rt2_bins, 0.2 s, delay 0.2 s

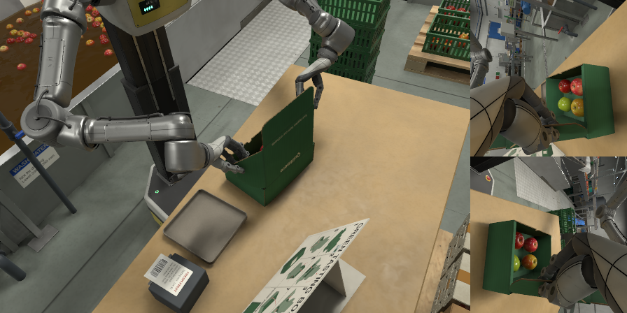R 622 -163 1009, 49 43 -76, -68 73 -2, 0, tips 17 41 134, 26 53 135, 6 57 135, -11 61 130. L 610 172 1008, 52 -40 -76, 63 78 2, 0, tips 17 -40 133, 23 -52 134, 6 -56 135, -12 -59 130. Base. Camera 1143 -580 1812, -52 41 -75, 69 72 -10

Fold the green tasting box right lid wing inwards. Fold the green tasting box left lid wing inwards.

0 122 135 127 132 120 101 255 128 128 128 128 128 128 128 129 129 128 128 128 122 120 127 123 120 155 255 128 128 128 128 128 128 128 127 129 128 128 128 128 128 128
